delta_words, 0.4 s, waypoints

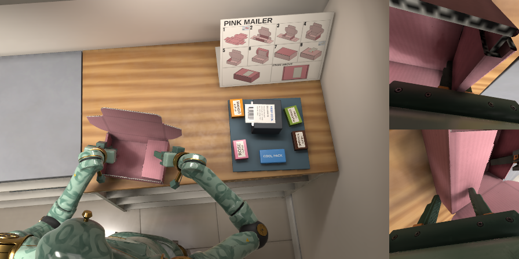R -103 1382 356, -52 76 39, -84 -53 -10, 58. L -328 1437 392, 6 88 46, -99 0 14, 9. Base. Camera 2306, 1 95 31, 100 -1 0

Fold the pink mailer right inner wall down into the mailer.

R left 1 down 39 away 1 tipaway 1 cw 14 tipright 29 close 8 L down 1 tipaway 0 close 9
